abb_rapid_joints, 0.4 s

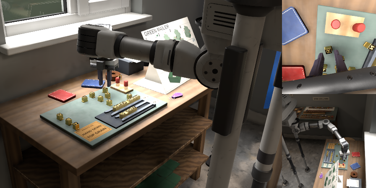R joints -25 92 102 77 85 79 16, 830 -133 65, 0 0 -100, -92 -40 0, 28. Torso joints 609. Base. Camera -117 678 618, 60 -67 -44, -73 -68 3
MoveAbsJ [-24.8,92.5,102.4,76.7,84.5,78.8,15.6], vmax, fine, tool0;
g_MoveTo 28.0;
Set_torso [608.6];
Set_base [0.0,0.0,0.0];

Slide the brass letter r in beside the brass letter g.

MoveAbsJ [-24.7,91.8,102.9,76.5,85.2,78.0,16.6], vmax, fine, tool0;
Set_base [0.0,0.1,0.0];
